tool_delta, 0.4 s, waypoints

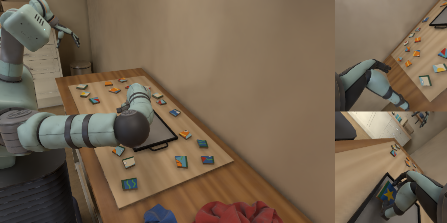R -126 577 797, 0 100 -1, -48 1 88, 27, tips 13 12 91, 13 66 92, 6 38 52. L -485 387 1157, 0 100 0, -87 0 -49, 81, tips 13 10 103, 18 -89 104, 3 -89 105. Base. Camera 627, 5 54 84, 100 -10 0

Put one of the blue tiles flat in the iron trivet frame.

R501502504499500496485t500507499i501493498m500500501 L500500500 B500500500
